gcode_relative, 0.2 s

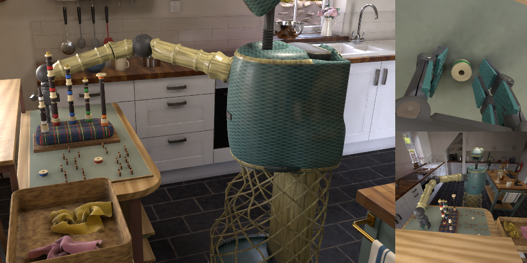R 955 -466 30, 0 0 -100, 11 -99 0, 51. Base. Camera 724 1599 741, -22 -91 -36, -97 23 1

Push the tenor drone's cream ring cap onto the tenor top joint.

G91 G1 X-1.0 Y0.0 Z1.3
